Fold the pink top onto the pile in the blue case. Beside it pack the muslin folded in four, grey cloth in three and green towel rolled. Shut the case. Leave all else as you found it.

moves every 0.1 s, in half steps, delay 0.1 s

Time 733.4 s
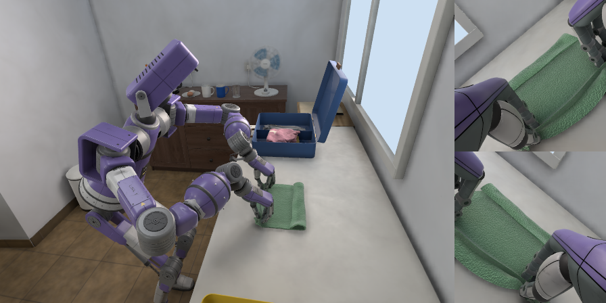C529 R518664425501600500600499493003t515535626i521554627m504551627r487547622e446618367 L525664465501600500406501535001t515464626i521448626m504447626r487453622e493615550

R501506498t505541479i497475488m501489494
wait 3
Rm500488494
hold
hold
Ri497474488
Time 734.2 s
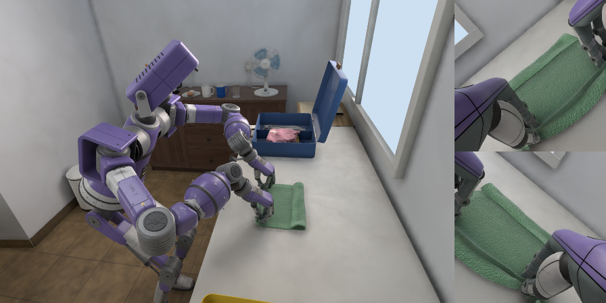C529 R518664425500600500600500493000t515539625i521554627m505552626r487547622e446618367 L525664465501600500406501535001t515464626i521448626m503447626r487453622e493615550

hold
hold
hold
hold
R501506498 L502506501
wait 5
L501508503
hold
hold
R501508498 L502506501
hold
hold
R501498498 L504496501
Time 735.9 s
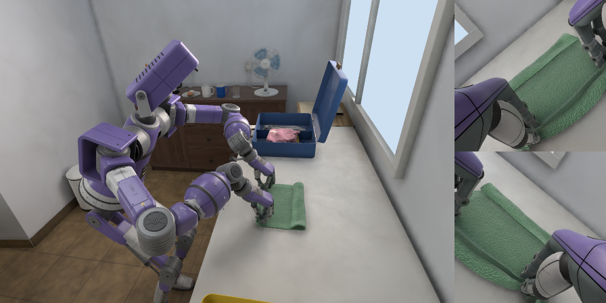C529 R518664425501600500600499493000t515538625i522553627m505551626r487547622e446618367 L525664465501600500406501535001t515464626i521448626m503447626r487453622e493615550

R501486498498500499500 L504486501
R500474500499500497500 L506474500501498498500
R500466500 L506466500
R498462499499500497500 L504460499499500497500
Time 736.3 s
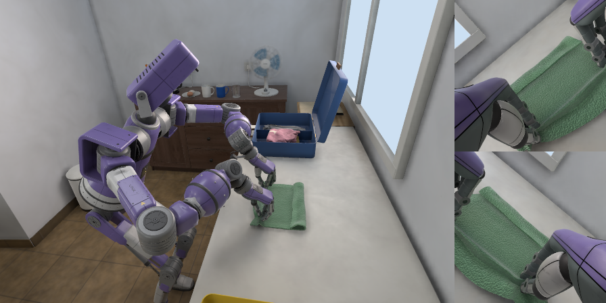C529 R518660425501600499600498493000t515539625i522553627m505551626r487547622e446616367 L526660465501600500406501534001t515463626i522448626m503447626r487453622e494613550

R501464498499500497500 L504464499499500497500t505459479
R501468498 L506470502
R500478500501500498500 L504478499501500498500
R500488500 L502486501
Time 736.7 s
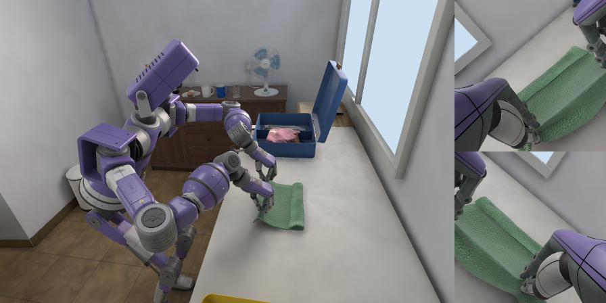C529 R518654425503600499600497493000t515539625i523553627m505551626r487547622e447614366 L527654465503600499406503534001t515463626i522448626m503447626r487453622e494611550

hold
hold
hold
R505506497499500502500 L506508500
R509512497501500504500 L511514497501500503500
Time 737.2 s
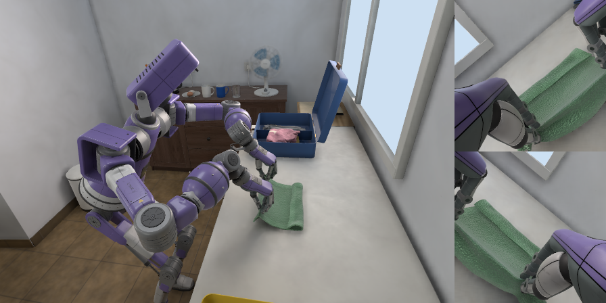C529 R518653425503600499600497493000t515539625i523553627m505551626r487547622e447614366 L527653465503600499406503535001t515463626i522448626m503447626r487453622e494611550

R514520496501500504500 L516520497501500504500
R518524495501500504500 L518524497501500504500
R518526497 L518526497
R516526497 L518526497e502504494
